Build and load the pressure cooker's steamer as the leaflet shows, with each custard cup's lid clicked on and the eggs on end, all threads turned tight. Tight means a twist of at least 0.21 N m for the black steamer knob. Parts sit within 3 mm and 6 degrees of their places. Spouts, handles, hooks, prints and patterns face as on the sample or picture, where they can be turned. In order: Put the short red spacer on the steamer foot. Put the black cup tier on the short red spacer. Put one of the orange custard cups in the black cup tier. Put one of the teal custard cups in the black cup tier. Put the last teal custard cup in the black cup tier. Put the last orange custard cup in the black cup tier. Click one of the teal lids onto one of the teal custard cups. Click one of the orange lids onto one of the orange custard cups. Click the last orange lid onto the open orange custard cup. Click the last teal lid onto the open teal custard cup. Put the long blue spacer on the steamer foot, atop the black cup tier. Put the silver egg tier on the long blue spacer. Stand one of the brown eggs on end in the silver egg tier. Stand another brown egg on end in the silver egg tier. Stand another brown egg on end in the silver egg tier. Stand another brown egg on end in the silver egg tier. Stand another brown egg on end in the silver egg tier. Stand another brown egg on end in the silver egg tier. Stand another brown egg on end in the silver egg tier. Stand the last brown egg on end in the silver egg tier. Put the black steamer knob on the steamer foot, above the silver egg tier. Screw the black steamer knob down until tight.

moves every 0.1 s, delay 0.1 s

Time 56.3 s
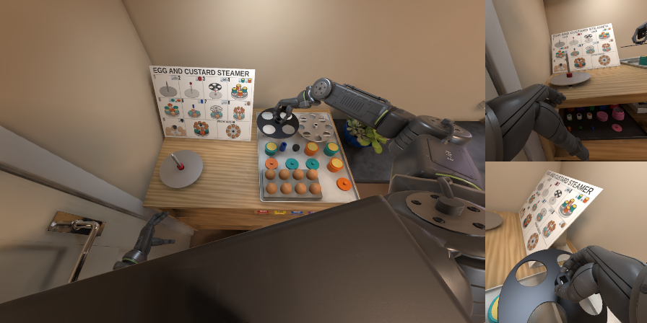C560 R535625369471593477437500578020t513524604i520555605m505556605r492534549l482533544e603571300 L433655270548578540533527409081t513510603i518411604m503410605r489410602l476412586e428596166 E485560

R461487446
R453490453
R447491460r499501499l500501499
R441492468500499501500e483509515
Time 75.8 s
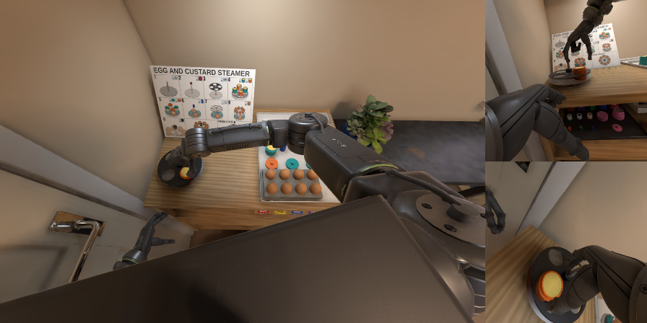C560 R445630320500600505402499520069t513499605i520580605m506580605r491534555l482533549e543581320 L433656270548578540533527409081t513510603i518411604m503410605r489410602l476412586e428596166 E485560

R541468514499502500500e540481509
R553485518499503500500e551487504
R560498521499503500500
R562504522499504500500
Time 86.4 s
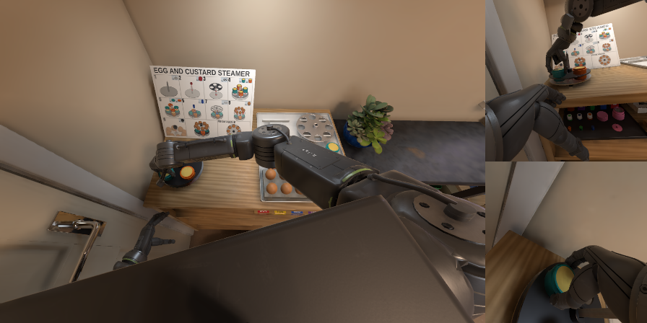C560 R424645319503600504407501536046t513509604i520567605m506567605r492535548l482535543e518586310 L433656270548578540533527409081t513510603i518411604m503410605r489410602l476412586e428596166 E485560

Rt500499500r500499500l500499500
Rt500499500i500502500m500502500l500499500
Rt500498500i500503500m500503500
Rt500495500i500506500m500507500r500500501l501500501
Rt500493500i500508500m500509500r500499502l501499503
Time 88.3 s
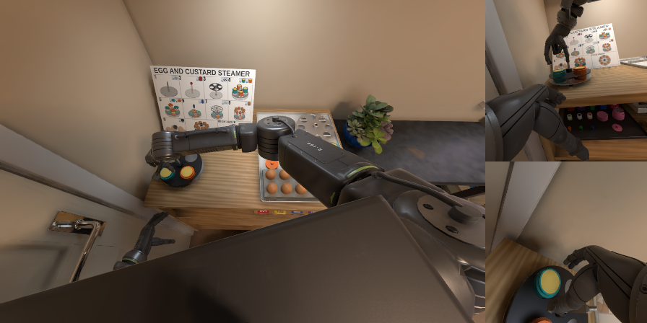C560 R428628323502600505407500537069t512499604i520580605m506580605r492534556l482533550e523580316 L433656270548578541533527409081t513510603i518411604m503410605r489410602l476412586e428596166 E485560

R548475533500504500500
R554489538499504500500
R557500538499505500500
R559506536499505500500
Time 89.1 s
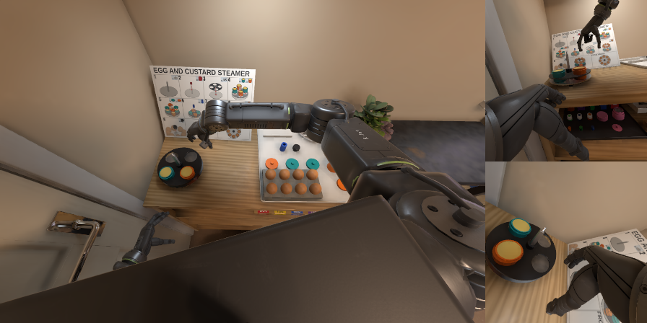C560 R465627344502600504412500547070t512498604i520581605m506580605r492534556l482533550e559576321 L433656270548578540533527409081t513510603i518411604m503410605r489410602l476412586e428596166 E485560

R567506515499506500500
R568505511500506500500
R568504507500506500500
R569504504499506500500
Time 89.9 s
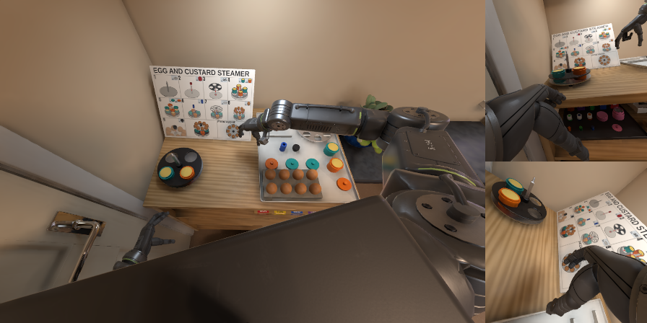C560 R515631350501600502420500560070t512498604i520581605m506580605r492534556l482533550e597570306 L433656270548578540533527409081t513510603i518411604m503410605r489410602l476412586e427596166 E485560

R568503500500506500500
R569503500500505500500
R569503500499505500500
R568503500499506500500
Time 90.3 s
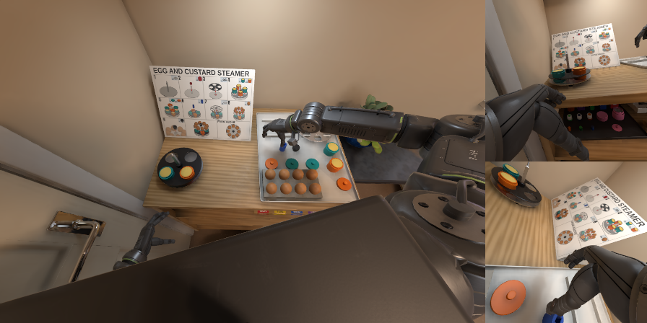C560 R536632350501600502423499564070t512498604i520581605m506580605r492534556l482533550e611563294 L433656270548578540533527409081t513510603i518411604m503410605r489410602l476412586e427596166 E485560

R568504501499506500500
R568504501500506500500
R568504501500506500500
R568503500499506500500
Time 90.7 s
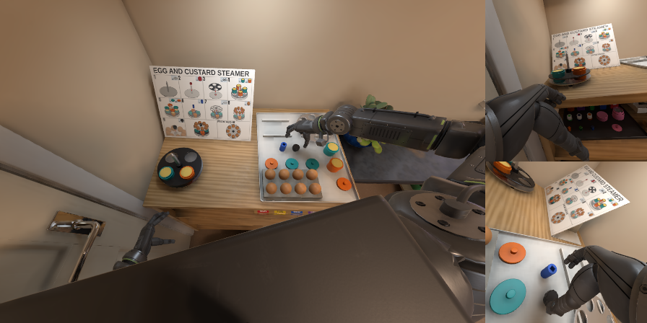C560 R563633351500600501429499571070t512498604i520581605m506580605r492534556l482533550e618557283 L433656270548578540533527409081t513510603i518411604m503410605r489410602l476412586e427596166 E485560

R568503500499506500500
R567503500499506500500
R563503501500506500500
R558504501500505500500
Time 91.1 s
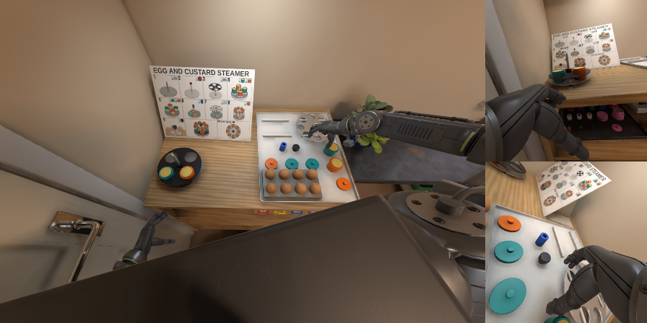C560 R584635351500600500434500575070t512498604i520581605m506580605r492534556l482533550e621552276 L433656270548578540533527409081t513510603i518411604m503410605r489410602l476412586e427596166 E485560

R546506501500504500500
R534507500
R520507500
R511507500500501500500
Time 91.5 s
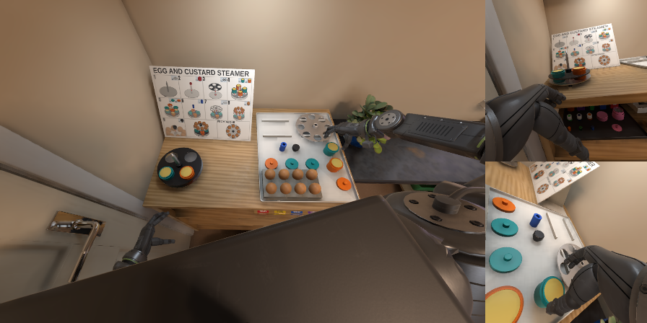C560 R598637352500600500437500577070t512498604i520581605m506580605r492534556l482533550e621552275 L433656270548578540533527409081t513510603i518411604m503410605r489410602l476412586e427596166 E485560

hold
R501502499
hold
hold
hold
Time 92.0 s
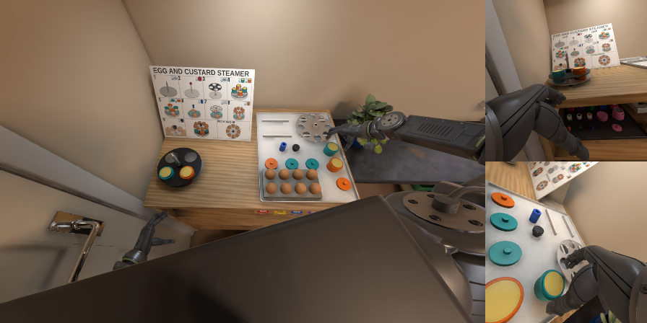C560 R599638352500600500437500578070t512498604i520581605m506580605r492534556l482533550e621552275 L433656270548578540533527409081t513510603i518411604m503410605r489410602l476412586e427596166 E485560

hold
R498499499
R497500499
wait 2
R499499500
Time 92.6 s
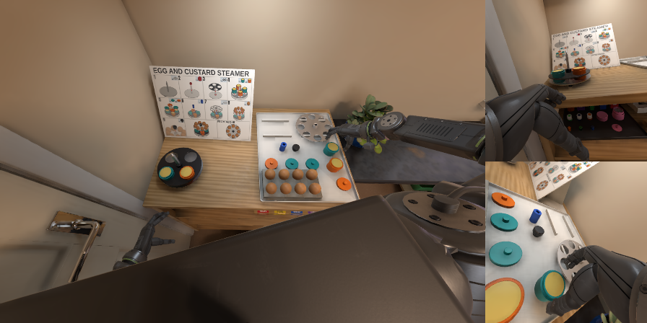C560 R598639352500600500437500578070t512498604i520581605m506580605r492534556l482533550e621552275 L433656270548578540533527409081t513510603i518411604m503410605r489410602l476412586e427596166 E485560

hold
hold
R500507499
R500515499
R500520498
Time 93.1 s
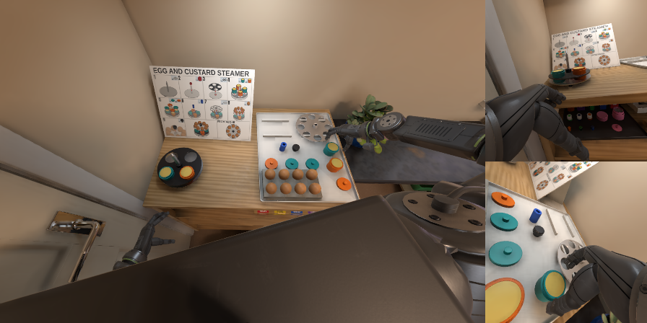C560 R599641352499600500437500578070t512498604i520581605m506580605r492534556l482533550e621553276 L433656270548578541533527409081t513510603i518411604m503410605r489410602l476412586e427596166 E485560

R500520499t500503500i500497500m500497500
R500516499t500505500i500495500m500495500
R499511500t500505500i500495500
Rt500505500i500495500m500495500
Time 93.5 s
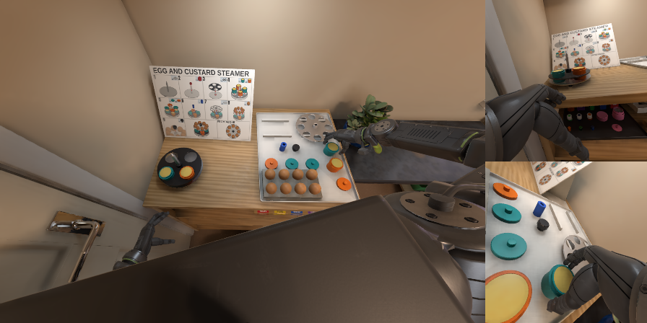C560 R599647351499600500437500578060t513503604i520575605m506576605r492534556l482533550e620556278 L433656270548578540533527409081t513510603i518411604m503410605r489410602l476412586e427596166 E485560

Rt500505500i500495500m500495500
R499500499t500505500i500495500m500495500
Rt500505500i500495500m500495500
Rt500505500i500495500m500495500
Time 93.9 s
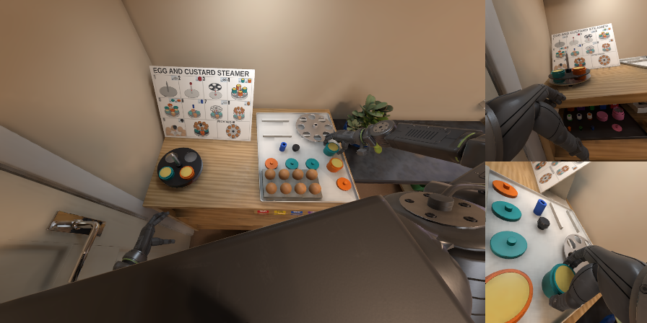C560 R599648351500600500437500578049t513508604i520570605m506570606r492534556l482533550e620556278 L433656270548578540533527409081t513510603i518411604m503410605r489410602l476412586e427596166 E485560

Rt500499500i499500500m500498500
Rt500505500i500499500r500500499
Rt500510500i500497500m500497499r500500498l501500499
Rt501514499i500494500m499495499r500500497l501500498
Rt501512499
Rt501512499i499492500m500492499r500500498l500500498
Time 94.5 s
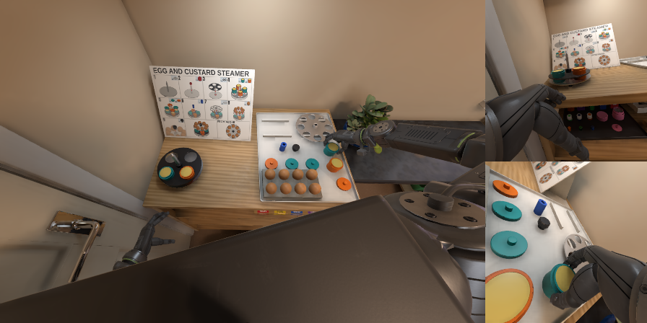C560 R599648351500600500437500578047t513510605i520569605m505569605r492534553l482533548e620556278 L433656270548578540533527409081t513510603i518411604m503410605r489410602l476412586e427596166 E485560

R499497499r500500498l500500498
R499488499r500500498
R496477499t500512499r500500498l501501498
R484466498500499499500
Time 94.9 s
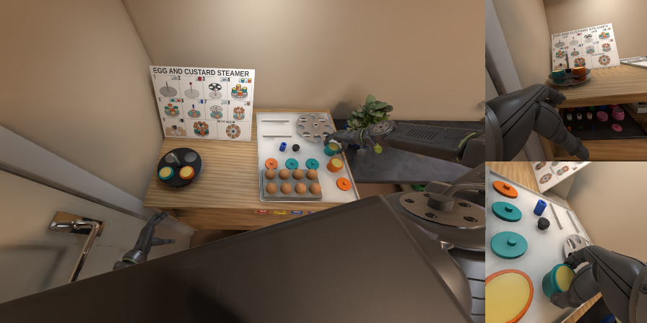C560 R598646351500600500437500578045t513510605i520568606m506568605r492534551l482533546e620555277 L433656270548578540533527409081t513510603i518411604m503410605r489410602l476412586e427596166 E485560

R468461497500497499500r500500498l500500498
R452466496500496500500
R441476496500495500500
R434487495500495500500r499501498l500501499
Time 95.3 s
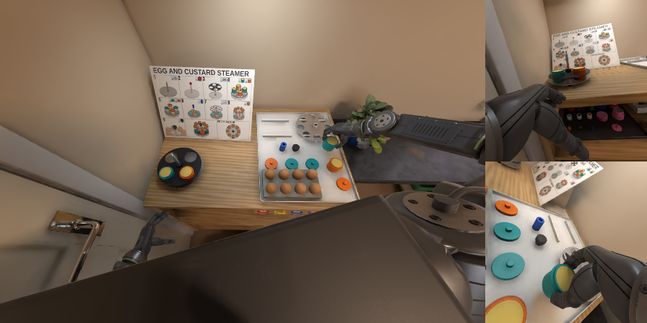C560 R587634351500600500435500576045t513510605i520568606m506568605r492534549l482533544e621551275 L433656270548578541533527409081t513510603i518411604m503410605r489410602l476412586e427596166 E485560

R431494495500495500500
R431497495500495501500
R430498495501495501500e489514525
R430498495501495501500
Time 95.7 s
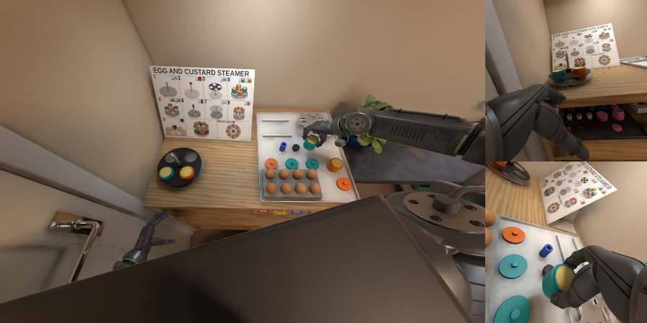C560 R563632349500600500430500571045t512510605i520568606m506568605r491535547l482534543e619556281 L433656270548578540533527409081t513510603i518411604m503410605r489410602l476412586e427596166 E485560

R430498494501494500500
R431498494500494500500
R431498494500494500500
R431498495500495500500
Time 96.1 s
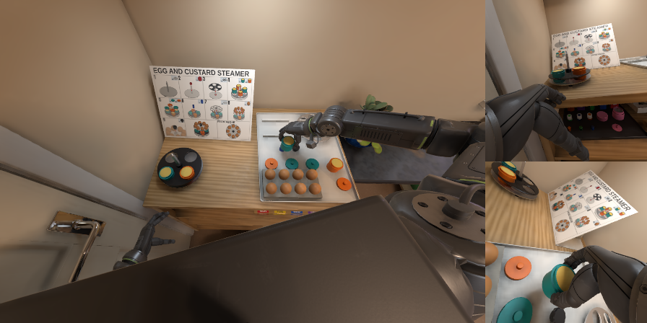C560 R539632347500600500425500566045t512510605i520568606m506568605r491535547l482534543e612562292 L433656270548578540533527409081t513510603i518411604m503410605r489410602l476412586e427596166 E485560

R431498494500495500500
R431498494500495501500e461520536
R431498494501495501500
R432498494501494500500
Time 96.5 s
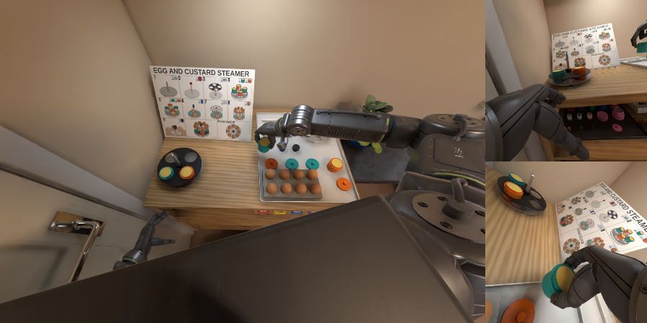C560 R515631345500600500421500561045t512510605i520568606m506568605r491535547l482534543e598570305 L433656270548578540533527409081t513510603i518411604m503410605r489410602l476412586e427596166 E485560

R432498494500494500500
R432498494500494500500
R431498494500495501500
R431498494501495501500e441511521
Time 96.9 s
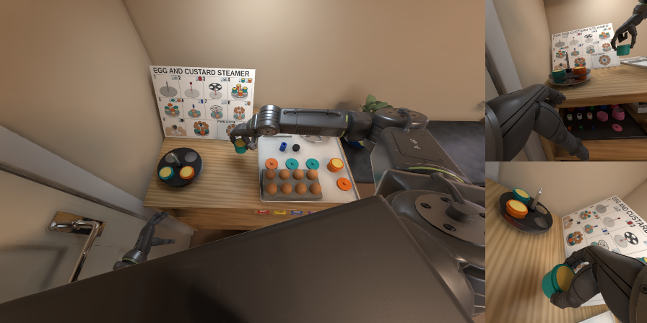C560 R491631344501600499417501555045t512510605i520568606m506568605r491535547l482534543e580576315 L433656270548578540533527409081t513510603i518411604m503410605r489410602l476412586e427596166 E485560

R432498494501495501500e439507518
R432498494501494500500
R433498494500494500500
R436498494501495501500
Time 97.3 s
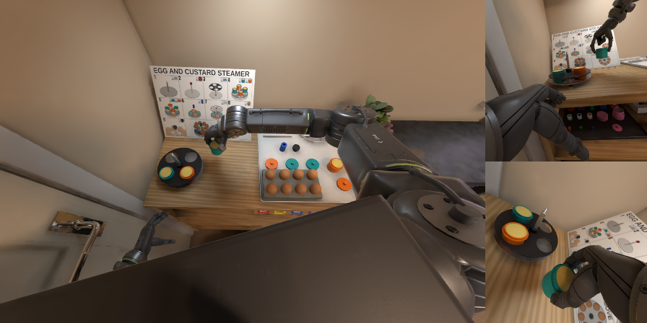C560 R467631342501600500413501550045t512510605i520568606m506568605r491535547l482534543e558579320 L433656270548578540533527409081t513510603i518411604m503410605r489410602l476412586e428596166 E485560

R442499494501495501500
R454502495
R466504497500497501500
R480506498
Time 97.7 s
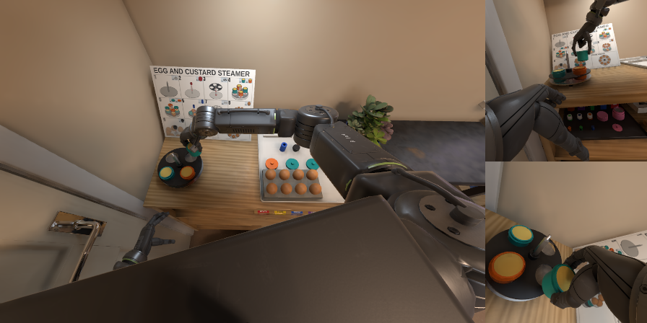C560 R448631340500600500411500545045t512510605i520568606m506568605r491535547l482534543e541580320 L433656270548578540533527409081t513510603i518411604m503410605r489410602l476412586e428596166 E485560

R490506499
R497505499
R500502500
hold
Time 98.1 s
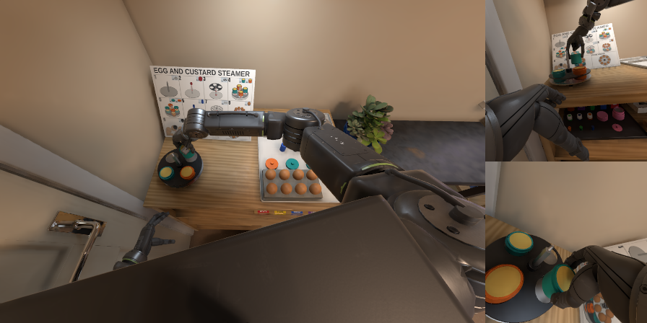C560 R443634340500600500410500544045t512510605i520568606m506568605r491535547l482534543e538581319 L433656270548578540533527409081t513510603i518411604m503410605r489410602l476412586e428596166 E485560

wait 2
R501499499
hold
R502499499
R503499499
hold
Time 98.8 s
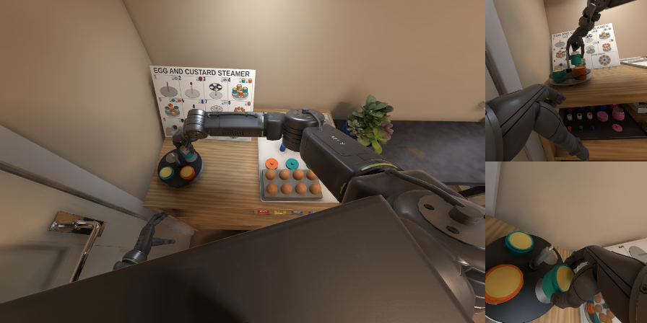C560 R443634340500600500410500544045t512510605i520568606m506568605r491535547l482534543e539581319 L433656270548578540533527409081t513510603i518411604m503410605r489410602l476412586e428596166 E485560

hold
hold
R502506500502500500500
R503513501503500500500
R503517501e498505498
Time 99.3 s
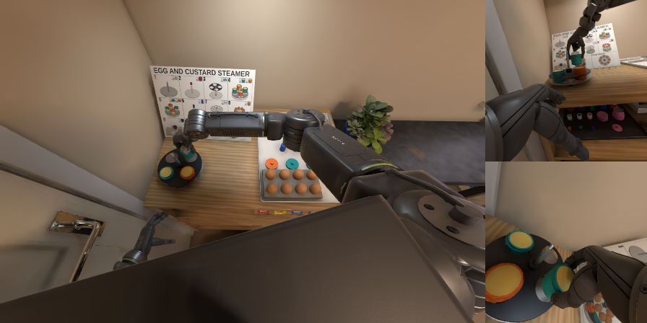C560 R444635340500600501410499544045t512510605i520568606m506568605r491535547l482534543e539582319 L433656270548578540533527409081t513510603i518411604m503410605r489410602l476412586e428596166 E485560

R502516500502500500500
R500513498
R498510496
R499510497
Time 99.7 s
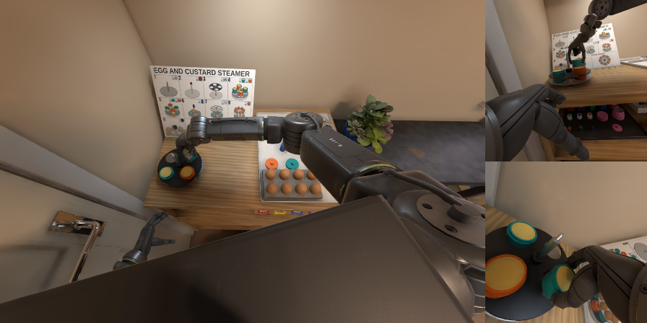C560 R444641340500600503410499544045t512510605i520568606m506568605r491535547l482534543e538584318 L433656270548578540533527409081t513510603i518411604m503410605r489410602l476412586e428596166 E485560

R501511498
R502511500
R502509500t500509499i500496499m500496499r500501500l500501500
Rt500503500i500499500m500499500l500501500
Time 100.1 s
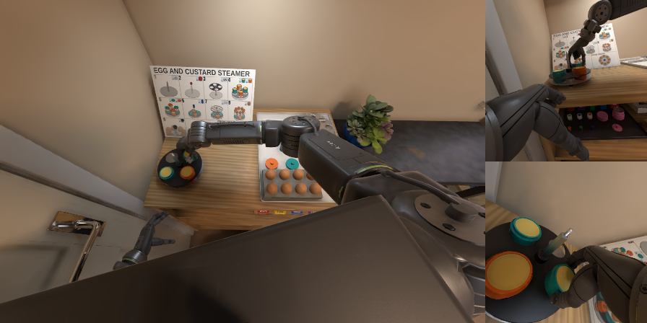C560 R443644340500600503410499544045t512510605i520568606m506568605r491535547l482534543e537585317 L433656270548578540533527409081t513510603i518411604m503410605r489410602l476412586e428596166 E485560

Rt500499500i500501500m500501500r500499500l500499500
R501500499t500499500i500501500m500501500r500499500l500499500
Rt500499500i500502500m500502500
Rt500498500i500502500m500502500
